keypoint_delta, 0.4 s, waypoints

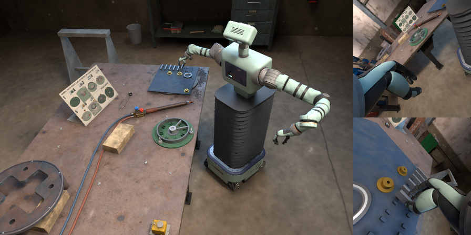R -36 1299 2133, 0 100 -1, -98 0 22, 2, tips 13 34 103, 19 48 104, 3 49 104. L 491 1118 998, 0 100 0, 98 0 -21, 19, tips 13 -24 104, 18 -56 106, 3 -55 105. Base. Camera 1361, -4 67 74, 100 7 0

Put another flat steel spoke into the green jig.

R501472500495500501504500499t502518492i498487494m501492497 L500500500505500499496500501t500501500i500500500m500500500 B500500500
